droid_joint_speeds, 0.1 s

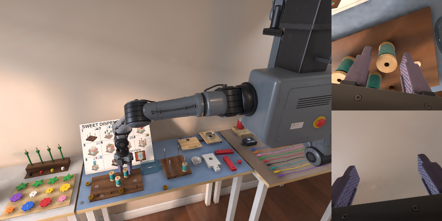R joints -10 6 1 138 -2 -20 -23, 513 -245 472, 95 6 30, 10 87 -49, 94. L joints 64 83 -105 73 -50 8 -124, 314 669 50, 1 0 -100, -46 -89 0, 47. Torso joints 507. Base. Camera -555 608 845, 88 -19 -44, -22 -98 -2

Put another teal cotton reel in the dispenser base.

[0.00, 0.00, 0.00, 0.00, 0.00, 0.00, 0.00, 0.00, 0.00, 0.00, 0.00, 0.00, 0.00, 0.00, 0.00, 0.81, 0.000, 0.000, 0.000, 0.00]
